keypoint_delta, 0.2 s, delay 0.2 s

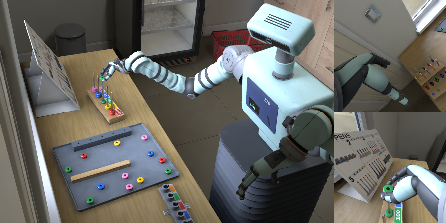R -225 971 1453, -67 70 -24, -34 0 94, 10, tips 12 23 104, 13 55 105, 5 38 54. L 259 711 632, 0 100 0, 92 0 39, 81, tips 13 10 103, 18 -89 104, 3 -90 105. Base. Camera 1137, 4 62 79, 100 -6 0

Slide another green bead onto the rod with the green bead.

R499528499496500510503500490t500506499i500495499m500500500 L500500500
